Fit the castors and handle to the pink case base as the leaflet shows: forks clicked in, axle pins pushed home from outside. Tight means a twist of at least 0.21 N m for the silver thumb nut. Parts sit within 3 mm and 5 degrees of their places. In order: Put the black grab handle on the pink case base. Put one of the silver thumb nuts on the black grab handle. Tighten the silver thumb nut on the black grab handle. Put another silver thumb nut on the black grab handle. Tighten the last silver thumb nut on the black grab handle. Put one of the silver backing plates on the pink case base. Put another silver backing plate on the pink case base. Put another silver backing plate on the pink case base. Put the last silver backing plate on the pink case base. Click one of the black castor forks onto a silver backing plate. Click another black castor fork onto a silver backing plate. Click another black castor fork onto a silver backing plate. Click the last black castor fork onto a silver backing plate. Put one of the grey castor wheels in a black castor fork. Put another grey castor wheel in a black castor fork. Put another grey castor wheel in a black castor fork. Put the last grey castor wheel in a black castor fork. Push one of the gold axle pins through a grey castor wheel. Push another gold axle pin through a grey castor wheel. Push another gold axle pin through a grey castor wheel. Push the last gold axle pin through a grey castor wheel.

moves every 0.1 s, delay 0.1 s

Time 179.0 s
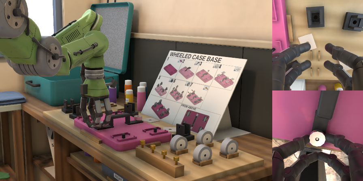C510 R467581551500600500572500430021t517482647i518518647m482506642r482495642e441519478 L456564624500600500445500583024t519520646i518480647m482480647r482520647e405529572

R499499498500505500500i498474488
R498499499500513500500i498474488r500511494
R498499500500514500500i498474488m500489494
R499499500i498474488
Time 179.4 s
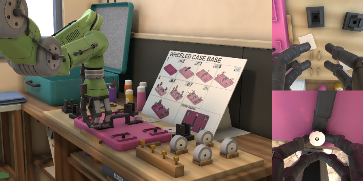C510 R466581551500600500566500425021t517482647i518518647m482506642r482495642e441520478 L456564624500600500445500583024t519520646i518480647m482480647r482520647e405529572

R501499500501503500500i498475489
Ri498475489
Ri498475489m500488494
R502499500t501510497i499487496m500494498r500506498
